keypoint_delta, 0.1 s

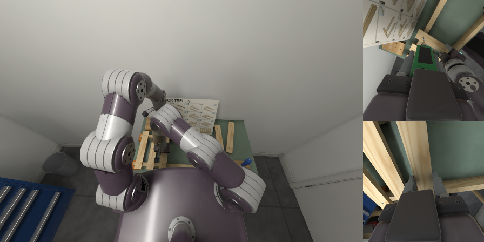R -118 838 302, 0 100 0, 100 0 -5, 44. L -111 655 437, 0 100 0, 29 0 -96, 46. Base. Camera 905, 0 83 56, 100 0 0

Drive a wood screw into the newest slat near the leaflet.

R500498500510500499490500500 L500499500497500509503500491 B500500500
